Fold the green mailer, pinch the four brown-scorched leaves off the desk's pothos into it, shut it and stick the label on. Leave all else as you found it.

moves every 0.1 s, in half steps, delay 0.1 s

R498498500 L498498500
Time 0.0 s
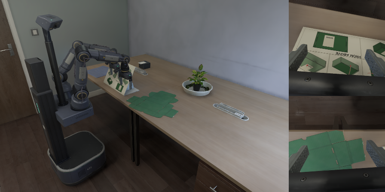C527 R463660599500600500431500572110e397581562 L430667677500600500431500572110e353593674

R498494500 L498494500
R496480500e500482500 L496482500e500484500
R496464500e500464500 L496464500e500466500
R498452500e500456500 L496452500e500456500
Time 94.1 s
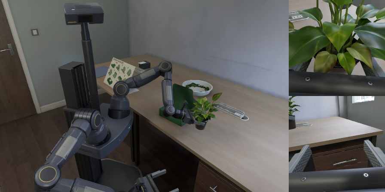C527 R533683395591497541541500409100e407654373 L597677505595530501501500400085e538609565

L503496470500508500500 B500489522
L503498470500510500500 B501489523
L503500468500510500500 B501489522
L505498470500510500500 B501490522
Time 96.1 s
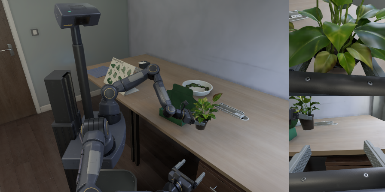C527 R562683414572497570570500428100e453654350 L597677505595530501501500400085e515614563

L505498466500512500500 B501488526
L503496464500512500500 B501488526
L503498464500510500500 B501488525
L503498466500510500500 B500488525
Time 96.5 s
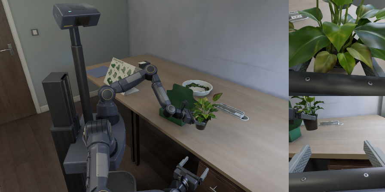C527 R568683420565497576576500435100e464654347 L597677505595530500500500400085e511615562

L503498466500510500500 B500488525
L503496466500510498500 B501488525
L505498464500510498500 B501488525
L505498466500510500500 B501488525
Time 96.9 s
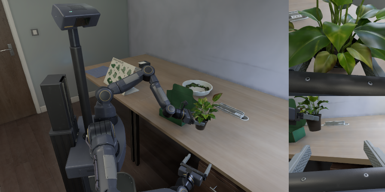C527 R573683426559497580581500441100e474654345 L596677505595530500500500400085e506616560

L503496466500510500500 B501488525
L503496466498510500500 B501488525
L503498466498510500500 B501488525
L503496466500510498500 B501488525
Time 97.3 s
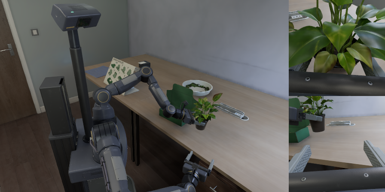C527 R577683432553497585585500447100e485654344 L597677505595530501501500400085e503617558

L503496466500510498500 B500488525
L503498464500510500500 B500489524
L503498466500510500500 B501489524
L503498468500510500500 B501489523
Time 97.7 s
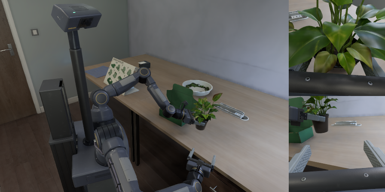C527 R581683439546497589589500454100e496654344 L597677504595530501501500400085e499618556

L503498468500510500500 B501489523
L503496466500510498500 B501489523
L503496468500508498500 B501489523
L503498470500508500500 B500489523
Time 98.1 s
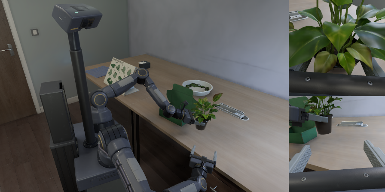C527 R584683445540497592592500460100e506654344 L597677504595530500500500400085e496619555

L503498470500508500500 B500489522
L503496470500510500500 B501489522
L503496468500510500500 B501490522
L503498472500508500500 B501490521
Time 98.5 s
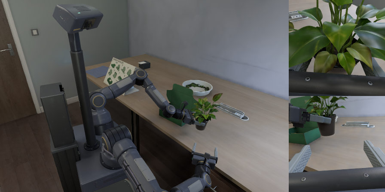C527 R587683451534496594594500466100e516654345 L597677504595530501500500400085e493620552

L501498472500508498500e508500488 B500490521
L501496470500508498500 B500490520
L501496470500508500500 B500491520
L502498474498508500500 B501491519
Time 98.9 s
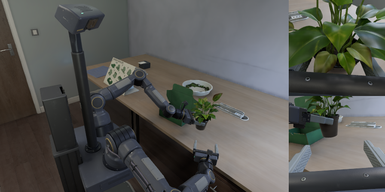C527 R589683457528497596596500472100e525654347 L597677504595530501501501400085e490619550

L502498476500508500500 B501491519
L502498474500508500500 B501491519
L500496474500506498500 B500491518
L500496476500506498500 B500492517
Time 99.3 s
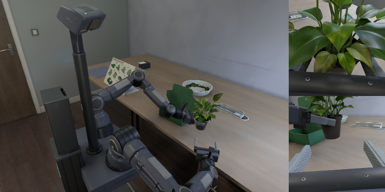C527 R591683463522497598598500478100e533654349 L597677505595531500500500400085e488620548

L500496476500508500500 B501492517
L502498478500506500500 B501492517
L502498478500506500500 B500492516
L500496476500506498500 B500493515
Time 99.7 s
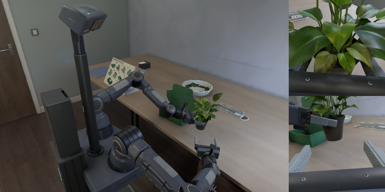C527 R592683468517497599599500483100e540654351 L597677505595530501501500400085e486621546

L500496480500506498500 B500493514
L500498480500506500500 B501493514
L500496480500506500500 B501493514
L500496482500506500500 B500494513
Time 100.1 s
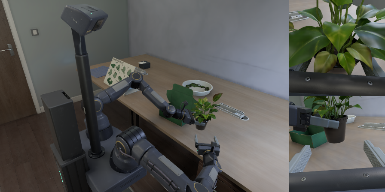C527 R592683472512497599599500488100e546654353 L597677504595530501501500400085e485622544

L500498484 B500494512
L498496482500504498500 B500495512
L500498484500506498500 B500495511
L500498486 B500495511
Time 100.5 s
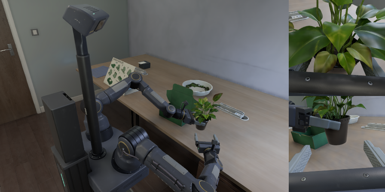C527 R593683476509496600600500491100e551654355 L597677504595530501501500400085e484622543

L500498486500504500500 B501495510
L500498486500504500500 B501495510
L500496490500504500500 B500496508
L498496488 B500496508
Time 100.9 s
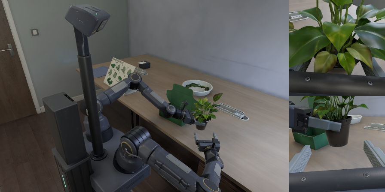C527 R593683479505497600600500495100e555654357 L597677505595530501501500400085e483623542

L498496490500502498500 B500497507
L498498490500502500500 B500497507
L498496492500504500500 B500497506
L498496492 B500497505
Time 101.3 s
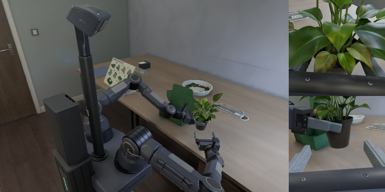C527 R593683481503497600600500497100e558654358 L597677505595530501501500400085e482623541

L498498496 B500498504
L498496494 B500498504
L498496496500502498500 B500499504
L498498496 B500499503
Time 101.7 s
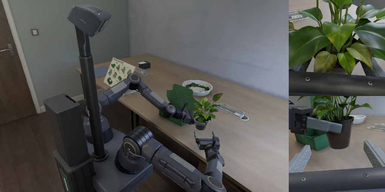C527 R593683482502497600600500498100e560654359 L597677504595530501501500400085e482623541

hold
L498496498 B500499501
L498496498
hold
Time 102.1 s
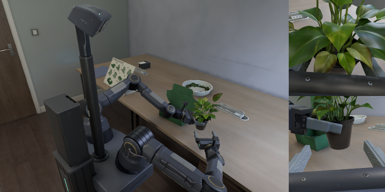C527 R593683483501497600600500499100e560654360 L597677505595530501501500400085e481623541

hold
hold
R502514512490494500500 L494526518
R506530524478486498500 L489554534
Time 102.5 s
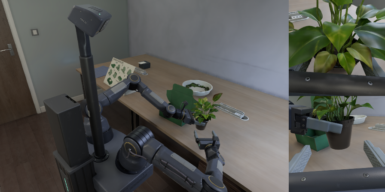C527 R593683483501497600600500499100e560654360 L597677505595530501501501400085e481623541

R507534532474484498500 L489568538
R507534528474484498500 L489566528
R506534524474486498500 L494550514
R506530524474486498500 L496534504
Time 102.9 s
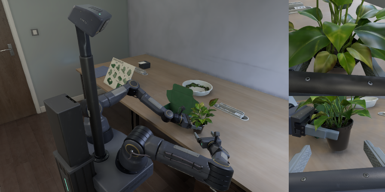C527 R596691489489516598599499511100e569644370 L595692512595530501501500400085e479636545

R504518516484492498500 L498514500
hold
hold
R498498500500500500500
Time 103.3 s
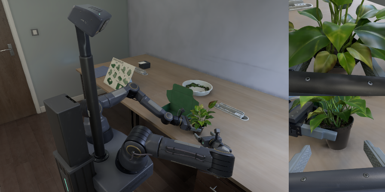C527 R596695492484526595599500516100e573637379 L595695512596529501501500400085e478642546

L498498500500500500500
hold
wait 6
L498498500500500500521
hold
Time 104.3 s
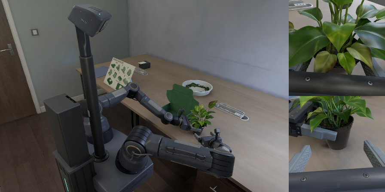C527 R597695492484526595599500516100e573637379 L595695512596529501501500400085e478642546

hold
hold
hold
hold
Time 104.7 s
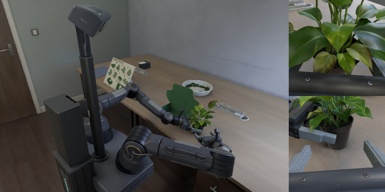C527 R597695492484526595599500516100e573637379 L595695512596529501501500400106e478641546

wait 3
L482494498500498500500
L458488495500496500500
R492504524500496500500 L432478495502494498500
R487514560500492500500 L416470496504492496500
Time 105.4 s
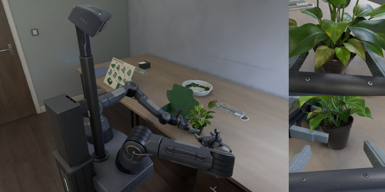C527 R597695492484526595599500516100e573637379 L591694512596530503503500400106e476640547

R482520586500490500500 L418470500512498492500
R482522590500492500500 L434472507520506488500
R485520576500492500500 L450476511524512484500
R487514554500494500496 L466480511526514484500e466504519
